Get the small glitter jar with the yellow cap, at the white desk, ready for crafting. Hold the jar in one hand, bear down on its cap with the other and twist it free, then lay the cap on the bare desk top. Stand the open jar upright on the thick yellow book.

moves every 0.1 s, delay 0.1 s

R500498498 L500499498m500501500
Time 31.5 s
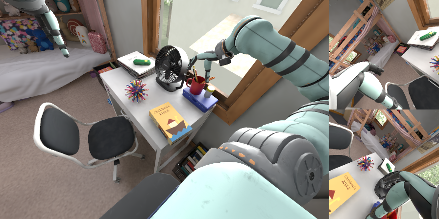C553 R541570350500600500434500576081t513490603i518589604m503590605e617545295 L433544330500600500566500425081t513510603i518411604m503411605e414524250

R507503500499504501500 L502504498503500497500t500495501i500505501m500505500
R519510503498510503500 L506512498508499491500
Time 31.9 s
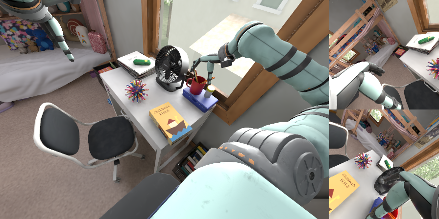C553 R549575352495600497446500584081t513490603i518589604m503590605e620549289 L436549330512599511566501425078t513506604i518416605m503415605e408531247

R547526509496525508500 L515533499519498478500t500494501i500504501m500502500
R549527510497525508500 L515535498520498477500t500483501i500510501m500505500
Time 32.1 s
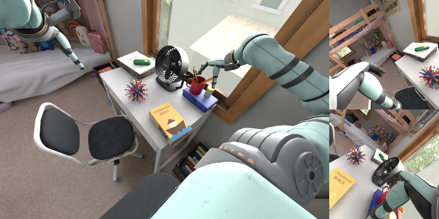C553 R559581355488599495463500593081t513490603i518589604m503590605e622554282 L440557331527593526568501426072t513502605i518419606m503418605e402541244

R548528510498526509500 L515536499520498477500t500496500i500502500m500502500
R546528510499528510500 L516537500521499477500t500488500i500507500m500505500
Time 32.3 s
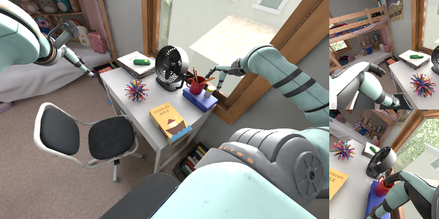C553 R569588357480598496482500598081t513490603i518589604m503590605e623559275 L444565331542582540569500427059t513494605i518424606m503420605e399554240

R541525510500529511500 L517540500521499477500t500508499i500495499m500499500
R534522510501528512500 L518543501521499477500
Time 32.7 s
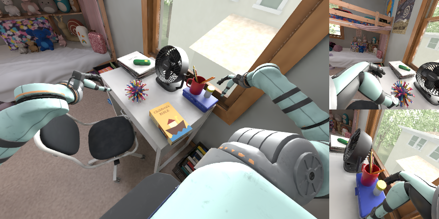C553 R583598362464593507520500598081t513490603i518589604m503590605e623567269 L451580333562552559570499428067t513499605i518420606m503420605e400578233

R512513510506528513500e490531494 L517553508515504482500e546576478
R506510510508528513500e487535495 L516553510513503484500e541552484
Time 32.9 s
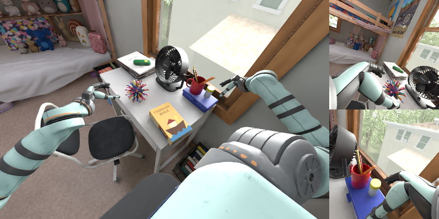C553 R587602366456587522545500589081t513490603i518589604m503590605e620576266 L456594336571531563567498426070t513502604i518419605m503419605e410598226

R503509510509528512500e482540498 L517553511511504485500
R502510510510528511500 L516553512509505486500
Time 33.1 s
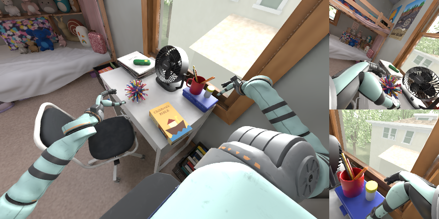C553 R588604369454581537563500578081t513490603i518589604m503590605e616585265 L460605339576517563564497423070t513502604i518419605m503419605e417605224

R502509509511526510500 L515550511508505488500
R501508508511523508500 L513544510507504489500
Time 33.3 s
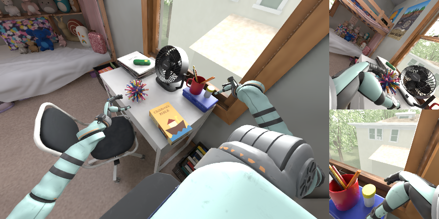C553 R589607372457574552577501563081t513490603i518589604m503590605e610595265 L464616341580506560560496420070t513502604i518419605m503419605e425609226

R500506506509519505500 L511534507505503491500
R500503504507514503500 L508524504503502494500
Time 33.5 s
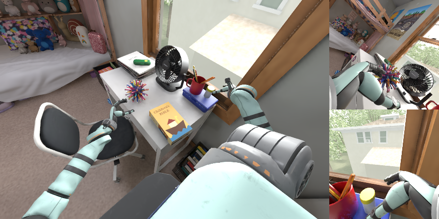C553 R589608373461569561584501554081t513490603i518589604m503590605e607599265 L466622343581499558558496419070t513502604i518419605m503419605e429609227

R500501502504508502500 L504513502502501497500
hold
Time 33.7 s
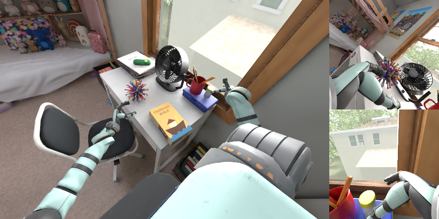C553 R589609374465565567589500545081t513490603i518589604m503590605e600606266 L467627344582494557557495418070t513502604i518419605m503419605e434609231

L501499499
hold
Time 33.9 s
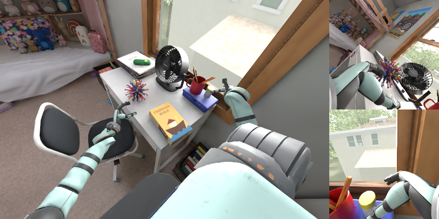C553 R589609374466565567589500545081t513490603i518589604m503590605e600606266 L468627344582494557557496418070t513502604i518419605m503419605e435609231

hold
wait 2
R500496498 L499497498
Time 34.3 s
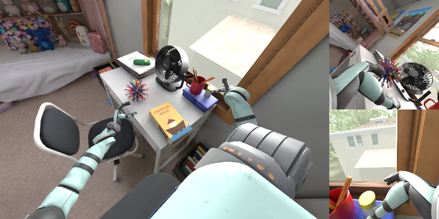C553 R589609374466565567589500545081t513490603i518589604m503590605e600606266 L468627344582494557557495418070t513502604i518419605m503419605e435609231

hold
L500497498
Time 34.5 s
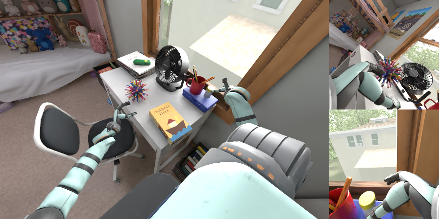C553 R589608374466565567589500545081t513490603i518589604m503590605e600606266 L467627344582494557557495418070t513502604i518419605m503419605e434609231

hold
L500498499
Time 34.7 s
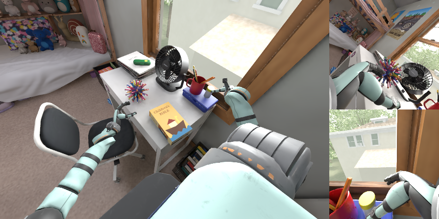C553 R589608374466565567589500545081t513490603i518589604m503590605e600606266 L468627344582494557557495418070t513502604i518419605m503419605e434609231

R499499500t500502501i500498501m500497500
R495504505501500500500t500508501i500492501m500492500
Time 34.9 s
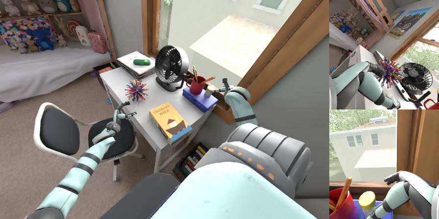C553 R589609375466565567589500545081t513490603i518589604m503589605e600606266 L467627344582494557557495418070t513502604i518419605m503419605e434609231

R492510511t500511501i500489501m500488500
R490514516t500512500i500488500m500488500
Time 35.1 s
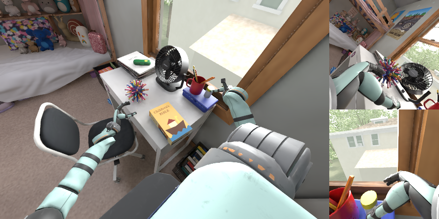C553 R587611377466565568589500545073t513497605i518581606m503582605e598608268 L467627344582494557557495418070t513502604i518419605m503419605e434609231

R490515517t500512500i500489500m500488500
R492512514t500512500i500489500m500488500
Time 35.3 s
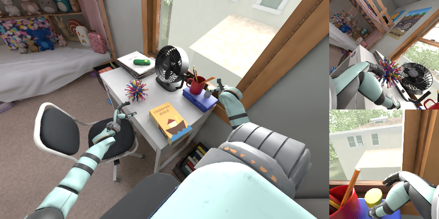C553 R585615381466565568589500545059t513504604i518574605m503575605e595610271 L468627344582494557557495418070t513502604i518419605m503419605e434609231

R494508509t500514500i500488500m500488500
R497503503t500513500i500489500m500488500
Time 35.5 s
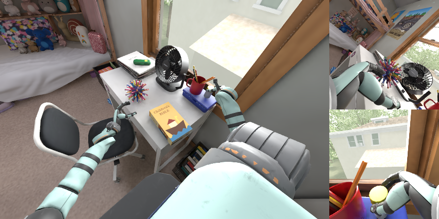C553 R584617384466565568589500545044t513511605i518567606m503567605e594611273 L468627344582494557557495418070t513502604i518419605m503419605e434609231

Rt500507500i500491500m500488500
Rt500509499i500494499m500498499
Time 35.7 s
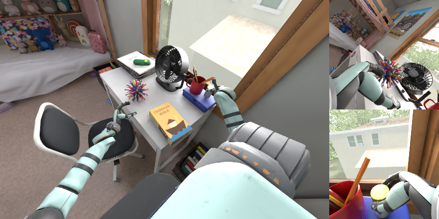C553 R584618384466565568589500545040t513511605i518565606m503564606e594611274 L468627344582494557557495418070t513502604i518419605m503419605e434609231

Rt501522495i499488497m500497498
Rt502532491i499483495m500495497
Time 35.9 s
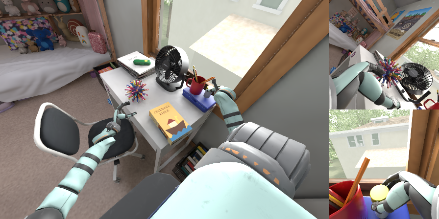C553 R584618384466565568589500545040t513512605i518565606m503564605e593611274 L468627344582494557557495418070t513502604i518419605m503419605e434609231

Rt502530491m500493497
R500498499t502530491i499477494m501489497
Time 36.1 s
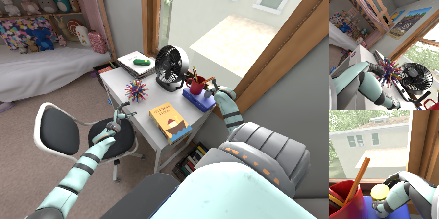C553 R584618384466565568589500545038t513515604i518566605m503565605e594611273 L468627344582494557557495418070t513502604i518419605m503419605e434609231

hold
hold
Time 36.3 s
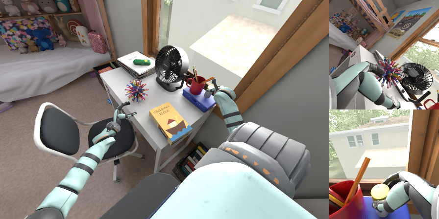C553 R584618384466565568589500545038t513514605i518566605m503564605e593611274 L468627344582494557557495418070t513502604i518419605m503419605e434609231

hold
R504488492e507495497
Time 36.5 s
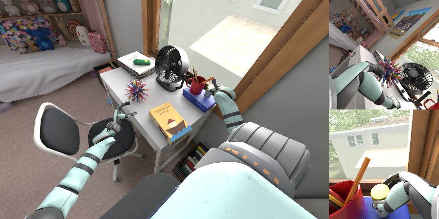C553 R584618384466565568589500545038t513514605i518566605m503564605e593611274 L468627344582494557557495418070t513502604i518419605m503419605e434609231

R508479482e513491490
R511478467500498499500
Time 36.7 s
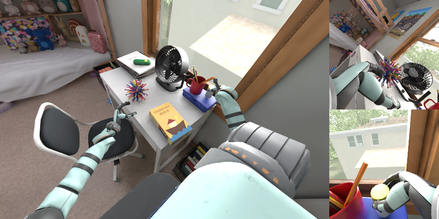C553 R585613380466565568589500545038t513514605i517566605m503563605e597609271 L468627344582494557557495418070t513502604i518419605m503419605e434609230

R508482458500495499500
R485487469500487500500
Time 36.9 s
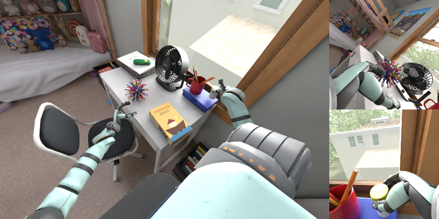C553 R587610371464565567588499548037t512514605i517566605m504563605e600606262 L468627344582494557557495418070t513502604i518419605m503419605e434609230

R460494486500479501500
R447499498499475500500
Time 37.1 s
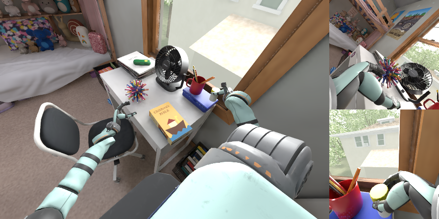C553 R581608369457565563582499557037t512514605i517566605m504563605e601605261 L467627344582494557557496418070t513502604i518419605m503419605e434609231

R444500503499474500500e512487516
R444499503500475501500e511487522
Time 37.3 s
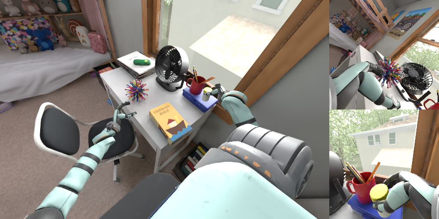C553 R566609369444566550566500575037t512514605i517566605m504563605e605602264 L468627344582494557557495418070t513502604i518419605m503419605e434609231

R444499502500475501500
R444499503500475500500
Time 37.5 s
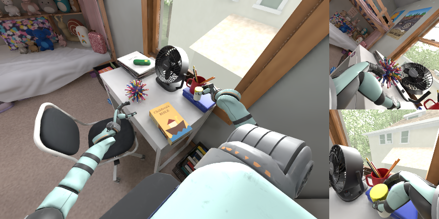C553 R553609369435566539552500586037t512514605i517566605m504563605e606599269 L468627344582494557557495418070t513502604i518419605m503419605e434609231

R444499503500475500500
R443499501500477501500
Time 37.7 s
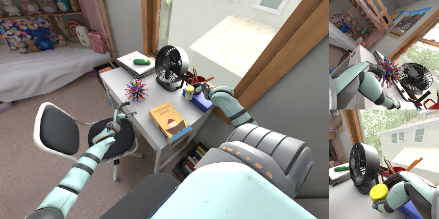C553 R541610369430566526535500594037t512514605i517566605m504563605e607597277 L468627344582494557557495418070t513502604i518419605m503419605e434609231

R443500498500480501500
R444501494500485501500
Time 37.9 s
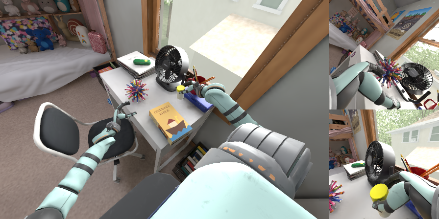C553 R531610369427566518524500597037t512514605i517566605m504563605e606596281 L468627344582494557557495418070t513502604i518419605m503419605e434609231

R444501490500489500500
R444502485500493500500
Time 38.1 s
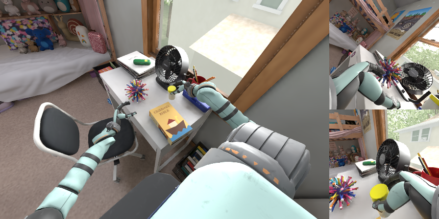C553 R519611367425566510514500599037t512514605i517566605m504563605e602598287 L468627344582494557557495418070t513502604i518419605m503419605e434609230

R445503481
R447503477501502500500
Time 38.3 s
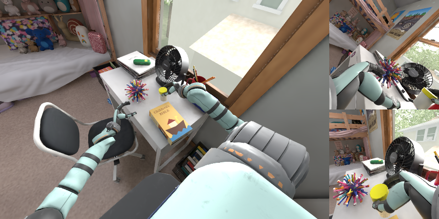C553 R504612363425566507510500599037t512514605i517566605m504563605e592605293 L468627344582494557557495418070t513502604i518419605m503419605e434609230

R448504475501505500500
R449504474500506500500
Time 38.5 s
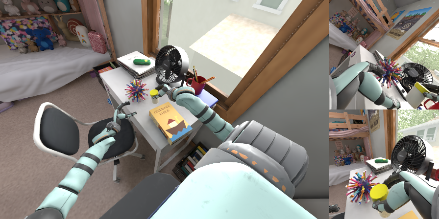C553 R492614357425566511514500599037t512514605i517566605m504563605e581613292 L468627344582494557557495418070t513502604i518419605m503419605e434609230

R450504474500506500500
R453502473500504501500
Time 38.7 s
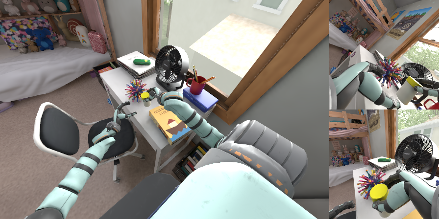C553 R481615352426566514519500598037t512514605i517566605m504563605e568619290 L468627344582494557557495418070t513502604i518419605m503419605e434609230

R458500473500502501500e457513489
R463499474500501500500e465508491
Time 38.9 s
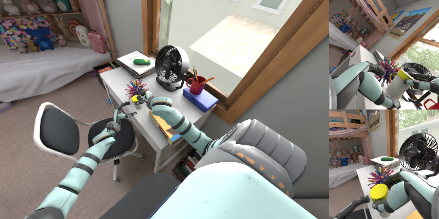C553 R472616346426565516521500598037t512514605i517566605m504563605e559622287 L468627344582494557557495418070t513502604i518419605m503419605e435609231

R469498477e470505493
R476498482e477503494
